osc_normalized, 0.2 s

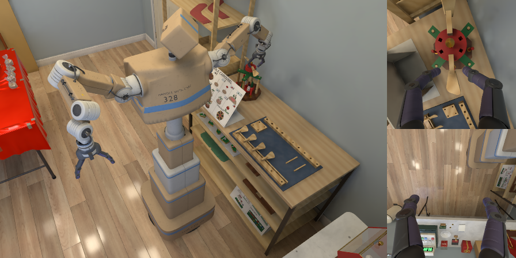R 286 -520 466, 0 0 -100, 0 100 0, 126, tips 0 -74 146, 0 74 147. L -166 758 291, -26 7 -96, 38 93 -3, 44, tips 0 30 146, 0 -30 146. Base. Camera 1076 -545 1417, -59 37 -72, 52 85 2

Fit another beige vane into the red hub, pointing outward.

[0.000, 0.000, 0.000, 0.000, 0.000, 0.000, -1.00, 0.000, 0.000, 0.000, 0.000, 0.000, 0.000, 0.179, -0.103, 0.031, -0.015, -0.025, -0.089, 0.30, 0.000, 0.000, 0.000, 0.000, 0.000, 0.000, 0.000, 0.000, 0.000]
